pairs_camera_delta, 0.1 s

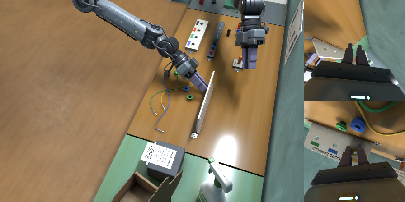R 202 -55 1096, 67 74 5, 32 -34 88, 21. L 345 -125 993, 1 99 13, 42 11 -90, 16. Camera 888, -3 -61 -79

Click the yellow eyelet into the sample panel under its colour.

R: position x=+15 y=+1 z=-8 rotation rx=-0.1 ry=+0.3 rz=-0.2 grip=-21 | L: position x=+2 y=+0 z=-1 rotation rx=+0.0 ry=+0.1 rz=-0.1
